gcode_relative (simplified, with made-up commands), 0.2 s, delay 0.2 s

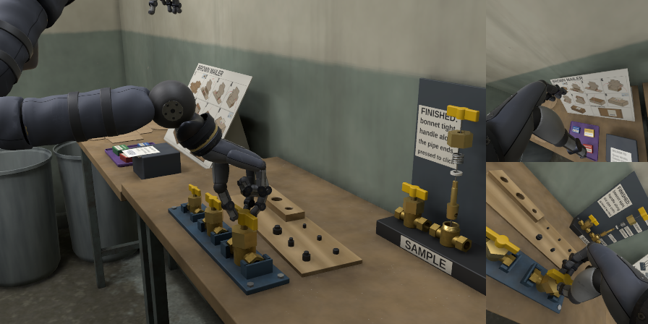R 87 -600 107, -5 -13 -99, 82 -57 3, 14, tips 15 30 124, 23 56 125, 6 62 126, -10 40 65, -21 40 59. L 580 -94 427, 0 0 -100, -100 0 0, 96, tips 15 12 123, 21 -106 124, 4 -106 125, -13 -107 122, -28 -104 102. Base. Camera -624 -1000 448, 83 47 -30, 48 -88 -3

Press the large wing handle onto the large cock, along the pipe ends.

T1 G91 G1 X0.0 Y-0.4 Z0.6 A0.0 B0.0 C-0.2 S0.0
T1 M100 (index) 0.6 -1.1 0.1
